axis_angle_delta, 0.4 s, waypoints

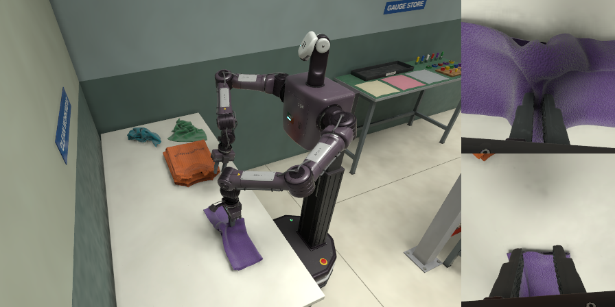R 472 -136 968, 26 0 -96, -96 0 -26, 32. L 519 132 881, 1 0 -100, 3 -100 0, 9. Base. Camera 831 936 1921, -30 -74 -60, -92 39 -3

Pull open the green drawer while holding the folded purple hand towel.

right position: 0.0 0.0 0.0
left position: -1.7 0.0 12.5; rotation: -0.03 -0.99 -0.11 7.3; gripper: 0.6
base: 0.0 0.0 0.0
